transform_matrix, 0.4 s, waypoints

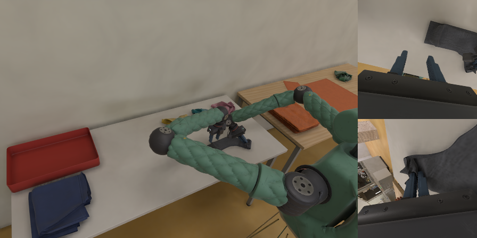R 653 -146 824, -60 -48 -65, 50 41 -76, 6. L 668 143 952, 0 0 -100, 8 -100 0, 45. Base. Camera -117 912 1990, 65 -41 -65, -47 -88 9
right matrix: -0.627 0.502 -0.596 0.653 0.779 0.406 -0.478 -0.146 0.002 -0.764 -0.645 0.824; gripper: 0.006
left matrix: 0.996 0.084 -0.001 0.668 0.084 -0.996 0.003 0.143 -0.001 -0.003 -1.000 0.952; gripper: 0.045
base: 0.000 0.000 0.000

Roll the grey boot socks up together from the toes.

right matrix: -0.627 0.507 -0.592 0.653 0.779 0.407 -0.477 -0.146 -0.001 -0.760 -0.650 0.825; gripper: 0.012
left matrix: 0.997 0.076 -0.005 0.668 0.076 -0.997 0.004 0.143 -0.004 -0.004 -1.000 0.952
base: 0.000 -0.001 -0.001
